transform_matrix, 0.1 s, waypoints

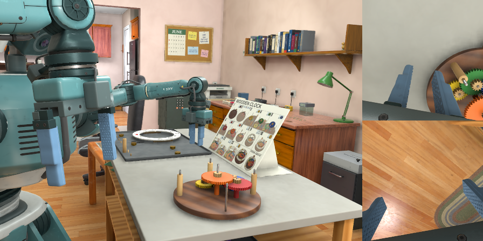R 363 -199 283, 12 0 -99, 0 100 0, 110. L 301 533 144, 1 0 -100, 92 -40 1, 29. Base. Camera 637 -559 424, -34 93 -17, 94 35 3
right matrix: -0.992 -0.001 0.123 0.363 -0.001 1.000 0.004 -0.199 -0.123 0.004 -0.992 0.283; gripper: 0.110
left matrix: 0.398 0.917 0.008 0.301 0.917 -0.398 0.003 0.533 0.006 0.007 -1.000 0.144; gripper: 0.029
base: 0.000 0.000 0.000

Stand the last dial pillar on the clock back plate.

right matrix: -0.992 -0.001 0.124 0.363 -0.001 1.000 0.003 -0.199 -0.124 0.003 -0.992 0.283
left matrix: 0.441 0.897 0.000 0.211 0.897 -0.441 0.002 0.575 0.002 -0.001 -1.000 0.144
